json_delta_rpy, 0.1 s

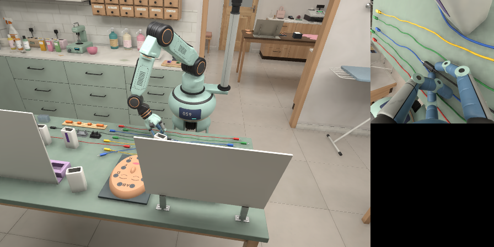R 389 -101 17, 11 63 -77, -13 -76 -64, 23, tips 0 28 102, 14 7 145, -14 7 146. Base. Camera 1378 95 755, -84 -8 -54, -12 99 4

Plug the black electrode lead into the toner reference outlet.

{"arm": {"grip": 0.05, "index": {"index_x": -4.7, "index_y": -2.9, "index_z": -4.7}, "middle": {"middle_x": 4.6, "middle_y": -3.3, "middle_z": -5.0}}}
